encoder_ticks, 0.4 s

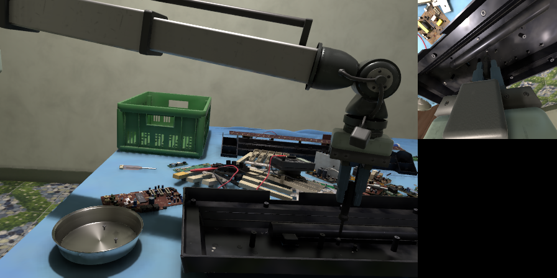R joints 18 83 294 282 0 -83 -86, 1064 -338 111, 0 0 -100, 92 -38 0, 18. Camera 746 -846 342, 9 96 -26, 99 -7 8
2258,2995,294,282,2050,1102,1069,18

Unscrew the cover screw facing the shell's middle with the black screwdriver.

2258,2995,292,281,2052,1105,1663,10
